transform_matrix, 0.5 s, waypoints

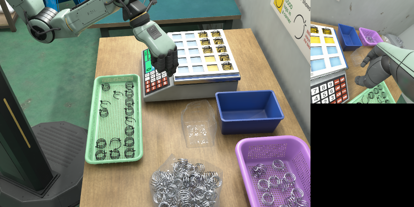R 144 -616 175, 2 -2 -100, -34 -94 1, 20, tips 19 29 149, 20 84 150, 8 52 89, -13 48 80. Base. Camera -580 -956 822, 62 33 -71, 43 -90 -4
matrix: 0.940 -0.340 0.021 0.144 -0.340 -0.940 -0.018 -0.616 0.026 0.010 -1.000 0.175; gripper: 0.020; thumb: 0.019 0.029 0.149; index: 0.020 0.084 0.150; middle: 0.008 0.052 0.089; ring: -0.013 0.048 0.080
base: 0.000 0.000 0.000

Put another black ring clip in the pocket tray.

matrix: 0.897 -0.409 0.168 -0.012 -0.402 -0.912 -0.078 -0.561 0.185 0.002 -0.983 0.063; thumb: 0.019 0.028 0.149; middle: 0.008 0.052 0.090; ring: -0.013 0.048 0.079
